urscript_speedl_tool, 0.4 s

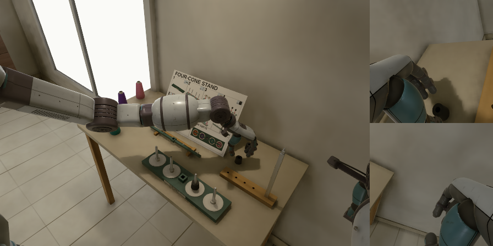R 457 547 344, 0 100 -1, 79 1 61, 20, tips 24 30 133, 25 87 135, 9 54 93. L 254 727 730, 0 100 0, -99 -1 -12, 47, tips 21 -24 153, 34 -91 155, 9 -92 154. Base. Camera 789, 1 61 79, 100 -1 0

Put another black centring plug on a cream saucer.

speedl(in_tool([0.000, 0.000, 0.000, 0.00, 0.00, 0.00]), a=5) # right
rq_move(211) # right
set_thumb([0.000, 0.000, 0.000]) # right
set_index([0.000, 0.000, 0.000]) # right
set_middle([0.000, 0.000, 0.000]) # right
speedl(in_tool([0.000, -0.001, 0.008, 0.00, -0.01, 0.00]), a=5) # left
rq_move(166) # left
set_thumb([0.002, -0.009, 0.000]) # left
set_index([0.001, 0.004, 0.000]) # left
set_middle([0.000, 0.000, 0.000]) # left
set_base([0.000, 0.000, 0.000])
